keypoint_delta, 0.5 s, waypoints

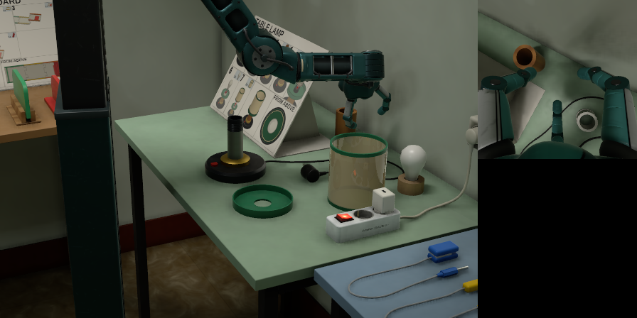R 315 700 1920, 20 85 49, 40 38 -83, 76, tips 0 -47 152, 40 23 152, -39 23 152. Base. Camera 1605, 0 40 92, 100 0 0

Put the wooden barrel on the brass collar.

R491514553500497505503501497t500499500i501501500m499501500 B500500500
